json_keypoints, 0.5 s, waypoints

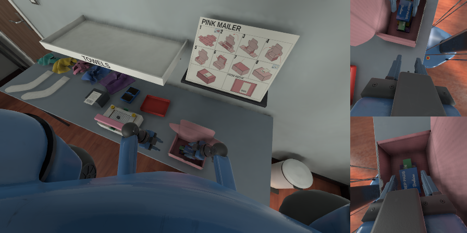R 326 -36 61, 13 59 -80, 98 -22 -1, 64. L 306 145 120, 4 -48 -87, -98 15 -13, 38. Base. Head 10 60. Camera 96 11 856, 49 9 -87, 17 -98 0
{"right": {"points": [311.3, -106.5, 157.0, 285.2, -26.5, 61.6, 367.6, -44.9, 61.1]}, "left": {"points": [300.2, 203.2, 225.0, 277.2, 149.5, 116.3, 333.9, 140.9, 123.9]}, "base": [0.0, 0.0, 0.000], "head": [0.174, 1.048]}

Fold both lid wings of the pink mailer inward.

{"right": {"points": [242.0, -107.0, 228.1, 226.4, -29.4, 132.7, 288.0, -43.1, 132.3]}, "left": {"points": [300.2, 203.0, 225.2, 277.2, 149.3, 116.4, 333.9, 140.6, 124.1]}, "base": [-0.1, 0.1, 0.000], "head": [0.173, 1.048]}
